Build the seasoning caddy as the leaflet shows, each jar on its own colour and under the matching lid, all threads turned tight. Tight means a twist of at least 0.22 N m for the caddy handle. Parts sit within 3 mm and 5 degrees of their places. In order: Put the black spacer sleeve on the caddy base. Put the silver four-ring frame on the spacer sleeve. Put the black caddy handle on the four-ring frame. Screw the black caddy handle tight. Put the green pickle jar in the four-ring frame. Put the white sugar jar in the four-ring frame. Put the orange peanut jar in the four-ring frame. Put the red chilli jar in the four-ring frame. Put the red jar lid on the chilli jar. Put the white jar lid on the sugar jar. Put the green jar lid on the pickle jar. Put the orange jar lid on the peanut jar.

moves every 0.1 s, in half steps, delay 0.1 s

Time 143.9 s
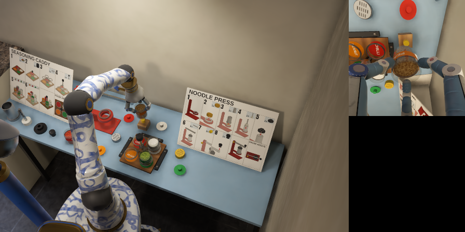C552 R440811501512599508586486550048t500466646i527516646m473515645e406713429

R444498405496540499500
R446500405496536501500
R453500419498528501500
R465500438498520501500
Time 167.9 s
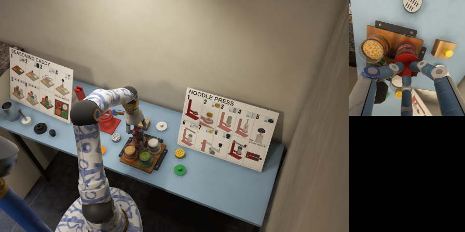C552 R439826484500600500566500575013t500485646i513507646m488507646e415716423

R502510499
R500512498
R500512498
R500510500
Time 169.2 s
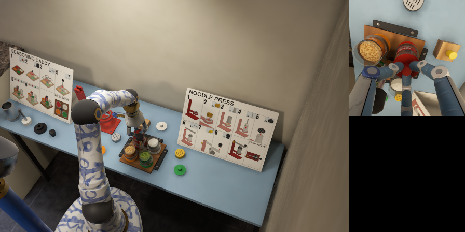C552 R439830483500600500566500575013t500485646i513506646m488506646e415717424

R500504500
R500508500t500507498i492496496
R502510499
R502512499t500506498m506496497
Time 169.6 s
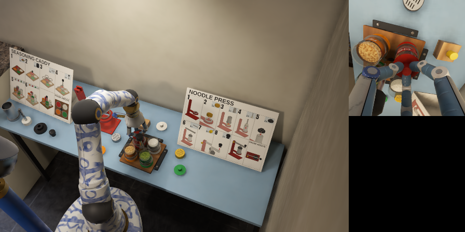C552 R439831483500600500566500575013t500485646i513507646m488506646e415717425

R500508500i493496496
R500508500
R500500500
hold
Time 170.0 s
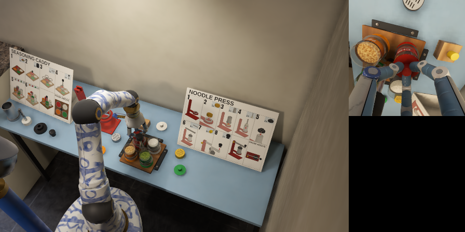C552 R439831483500600500566500575013t500485646i513507646m488506646e415718425

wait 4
Rt500503498i496498498m503497498
Rt500501500i499500500m501500500
Rt500499500i501500500m499500500
Rt500498500i501501500m499501500
Rt500498500i502501500m498501500
Rt500497500i502501500m497501500
Rt500493500i506504500m494504500
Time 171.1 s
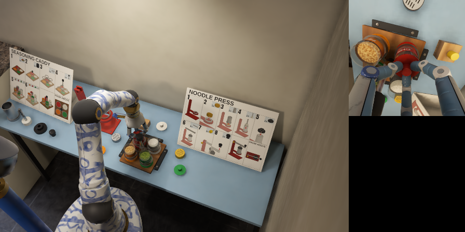C552 R439831484500600500566500575018t500483646i515508646m485508646e415718425

Rt500492500m494504500
Rt500492500
hold
Rt500498500
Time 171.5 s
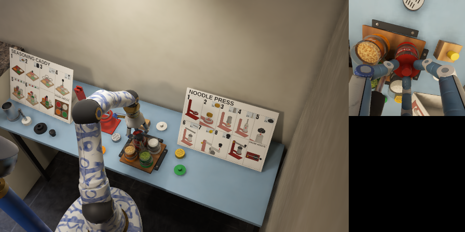C552 R439832484500600500566500575032t500474646i520511646m480511646e415718425

Rt500502500i498499500m503499500
R500498498t500506499i494497498m507496498
R500496498t500507498i493496497m508496497
R500496500t500500501i502501501m497502501
Rt500498501
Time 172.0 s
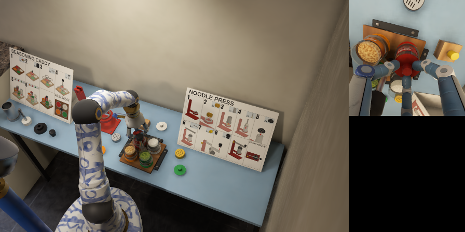C552 R439831483500600500566500575021t500479645i515509644m486508644e415717425

hold
hold
R500482500i501501500
R503464503
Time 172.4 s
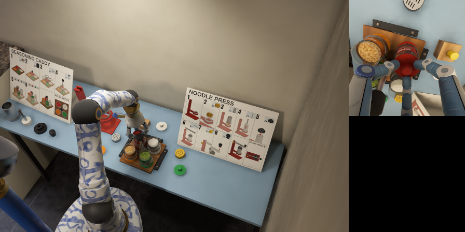C552 R439831483500600500566501575031t500476646i520511647m479512647e415717424

R519460517
R537470535
R550498549
R558522559
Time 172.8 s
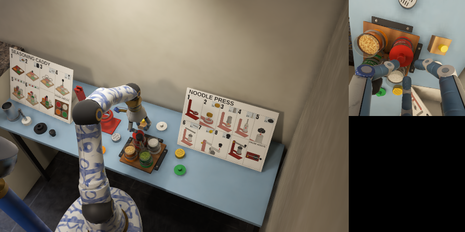C552 R445823489500600500566500575032t500476646i521512646m479512647e419719427

R562534562
R560538559
R559538557
R556538552
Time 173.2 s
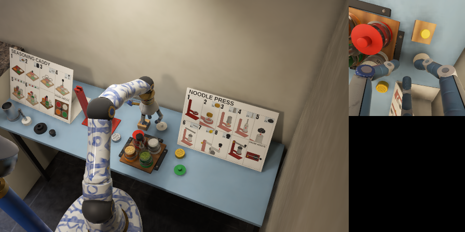C552 R458831502499600499566501575032t500476646i521512646m479512647e427733439

R538538538
R520534521
R508520508
hold
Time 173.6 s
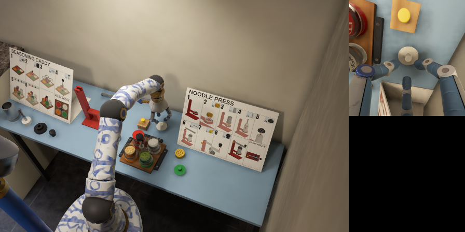C552 R465838509499600499566501575032t500476646i521512646m479512647e431742444

hold
hold
R500522500
R500540500
